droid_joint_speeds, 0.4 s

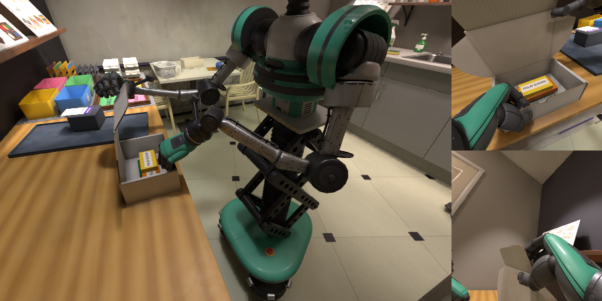R joints 36 16 0 72 121 -75 -60, 560 -125 1068, 5 96 -27, 36 23 90, 30, tips 13 21 124, 21 65 124, 4 66 125, -12 66 122, -27 67 109. L joints 16 17 -31 118 17 -73 44, 457 5 883, -1 -42 -91, -100 6 -2, 0, tips 17 -43 121, 19 -55 124, 4 -56 123, -12 -56 122, -28 -56 110. Torso joints 279. Base. Camera 545 564 1291, -37 -74 -57, -90 44 0

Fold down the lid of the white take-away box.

[-0.10, 0.04, -0.01, 0.20, -0.07, 0.25, 0.36, 0.68, -0.001, -0.011, 0.003, 0.000, 0.015, 0.002, 0.000, 0.014, 0.002, 0.000, 0.021, 0.000, 0.000, 0.020, 0.000, 0.00, 0.00, 0.00, 0.00, 0.00, 0.00, 0.00, 1.00, 0.000, 0.000, 0.000, 0.000, 0.000, 0.000, 0.000, 0.000, 0.000, 0.000, 0.000, 0.000, 0.000, 0.000, 0.000, 0.000, 0.000, 0.000, 0.000]
